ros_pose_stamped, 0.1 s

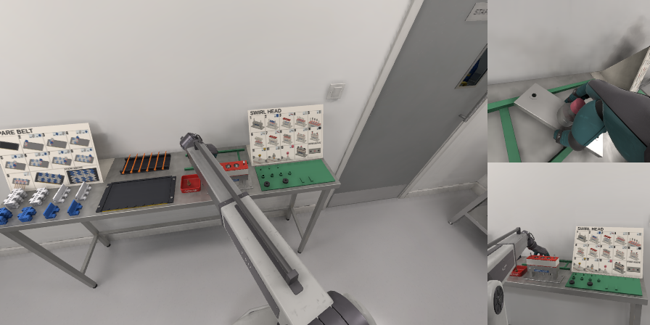R 907 171 27, 12 8 -99, 53 -85 0, 49, tips 16 14 123, 25 78 123, 7 78 123, -8 29 69, -16 30 60. Base. Head -12 43. Camera 35 155 786, 72 -15 -68, -21 -98 0
pose: {position: {x: 0.9066, y: 0.1708, z: 0.0268}, orientation: {x: -0.959, y: -0.274, z: -0.069, w: 0.022}}
gripper: {position: 0.0492}
thumb: {thumb_x: 0.0156, thumb_y: 0.0136, thumb_z: 0.1228}
index: {index_x: 0.0247, index_y: 0.0779, index_z: 0.1231}
middle: {middle_x: 0.0070, middle_y: 0.0779, middle_z: 0.1231}
ring: {ring_x: -0.0079, ring_y: 0.0289, ring_z: 0.0688}
little: {little_x: -0.0164, little_y: 0.0301, little_z: 0.0595}
base: {forward: 0.0000, left: 0.0000, turn_left: 0.000}
head: {pan: -0.210, tilt: 0.750}

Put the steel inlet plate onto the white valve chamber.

pose: {position: {x: 0.9070, y: 0.1707, z: 0.0285}, orientation: {x: -0.959, y: -0.275, z: -0.070, w: 0.020}}
gripper: {position: 0.0343}
thumb: {thumb_x: 0.0203, thumb_y: 0.0628, thumb_z: 0.1012}
index: {index_x: 0.0216, index_y: 0.0493, index_z: 0.1170}
middle: {middle_x: 0.0048, middle_y: 0.0492, middle_z: 0.1128}
ring: {ring_x: -0.0079, ring_y: 0.0284, ring_z: 0.0648}
little: {little_x: -0.0164, little_y: 0.0312, little_z: 0.0571}
base: {forward: 0.0000, left: 0.0001, turn_left: 0.000}
